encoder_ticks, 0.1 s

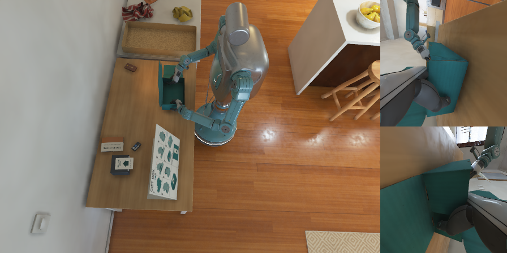R joints -1 17 -19 101 40 -38 -92, 451 -136 26, 72 -8 -69, 10 99 0, 0, tips 13 40 124, 21 52 126, 4 52 125. L joints 12 30 -34 96 68 -38 -99, 447 106 38, 64 -17 -75, 14 98 -11, 9, tips 13 -37 123, 21 -59 124, 5 -61 124. Torso joints 372. Base. Camera 499 929 1544, -10 -40 -91, -99 12 6
2040,2240,1834,3196,2508,1612,999,0,13,40,124,21,52,126,4,52,125,2184,2386,1667,3142,2825,1616,919,9,13,-37,123,21,-59,124,5,-61,124,372,0,0,2048

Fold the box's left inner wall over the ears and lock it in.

2024,2235,1837,3193,2494,1651,988,0,14,66,111,19,31,116,4,46,122,2179,2385,1669,3148,2809,1625,929,10,11,-36,122,21,-59,124,5,-62,124,372,0,0,2048
